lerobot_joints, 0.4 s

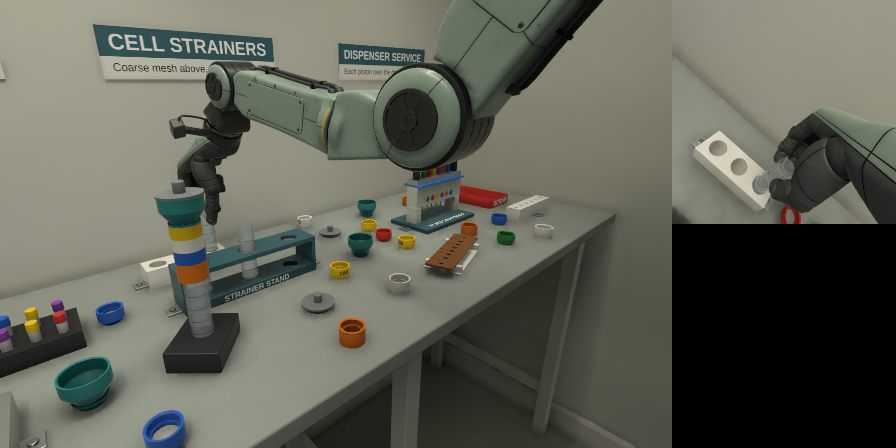R joints 8 30 73 -2 -67 3, 778 -82 109, 0 0 -100, 98 -19 0, 21, tips 19 36 148, 31 77 150, 8 76 149, -14 48 76. Torso joints 712. Base. Camera 186 356 320, 52 -79 -33, -84 -54 -3
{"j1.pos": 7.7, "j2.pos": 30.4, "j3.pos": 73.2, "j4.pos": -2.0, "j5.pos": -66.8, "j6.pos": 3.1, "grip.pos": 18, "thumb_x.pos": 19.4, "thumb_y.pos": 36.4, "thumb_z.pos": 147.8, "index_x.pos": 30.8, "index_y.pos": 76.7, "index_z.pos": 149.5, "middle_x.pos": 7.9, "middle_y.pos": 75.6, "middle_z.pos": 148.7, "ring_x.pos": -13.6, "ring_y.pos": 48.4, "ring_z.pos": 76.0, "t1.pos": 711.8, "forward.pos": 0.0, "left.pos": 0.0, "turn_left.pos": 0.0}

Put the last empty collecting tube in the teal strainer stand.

{"j1.pos": 7.9, "j2.pos": 31.3, "j3.pos": 79.3, "j4.pos": -1.8, "j5.pos": -73.7, "j6.pos": 2.7, "grip.pos": 5, "thumb_x.pos": 20.4, "thumb_y.pos": 45.2, "thumb_z.pos": 146.0, "index_x.pos": 29.7, "index_y.pos": 69.5, "index_z.pos": 148.8, "middle_x.pos": 7.9, "middle_y.pos": 71.6, "middle_z.pos": 147.7, "ring_x.pos": -13.6, "ring_y.pos": 49.4, "ring_z.pos": 71.4, "t1.pos": 711.8, "forward.pos": 0.0, "left.pos": 0.0, "turn_left.pos": 0.0}
